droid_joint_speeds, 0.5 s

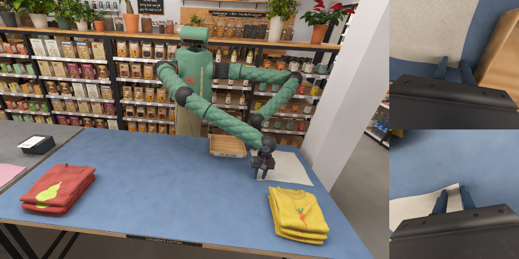R joints 88 -7 -111 48 -77 71 -110, 928 234 13, 1 4 -100, -28 -96 -4, 32. L joints 95 57 -117 116 80 -70 44, 671 313 13, 1 5 -100, -28 -96 -5, 30. Torso joints 652. Base. Camera 1597 -281 711, -85 18 -49, 18 98 5

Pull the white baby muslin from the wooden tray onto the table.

[-0.01, -0.03, 0.00, -0.05, 0.00, 0.01, -0.01, 0.89, 0.00, 0.02, 0.00, -0.01, 0.00, 0.00, -0.04, 0.89, 0.000, 0.000, 0.000, 0.000]
